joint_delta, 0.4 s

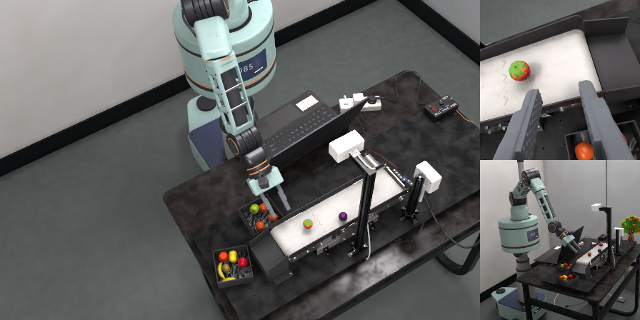R joints 31 59 11 98 145 24 15, 707 -207 136, 74 3 -67, -6 -99 -11, 34. Torso joints 254. Camera 1394 -576 1460, -55 22 -80, 49 87 -10

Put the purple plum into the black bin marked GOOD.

R372466468470531422504500
